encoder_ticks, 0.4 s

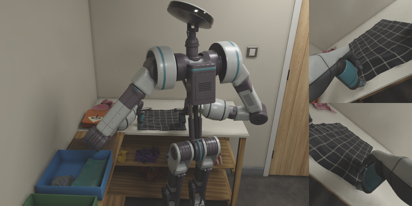R joints 11 41 -58 136 -14 -93 77, 337 -99 820, 1 0 -100, 98 -22 1, 33, tips 22 31 153, 30 85 154, 6 85 155. L joints 1 46 -27 129 19 -63 29, 428 192 821, 0 0 -100, -95 32 0, 33, tips 21 -31 153, 30 -85 155, 6 -85 155. Torso joints 562. Base. Camera -1352 651 1815, 87 -28 -41, -30 -95 0
2174,2511,1385,3601,1889,988,2923,33,22,31,153,30,85,154,6,85,155,2058,2569,1746,3520,2259,1332,2379,33,21,-31,153,30,-85,155,6,-85,155,562,0,0,2048

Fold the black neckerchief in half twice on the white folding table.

2173,2510,1385,3596,1887,992,2923,22,22,40,151,30,80,153,6,81,153,2058,2567,1744,3514,2257,1337,2377,33,21,-31,153,30,-85,155,6,-84,155,561,0,0,2048
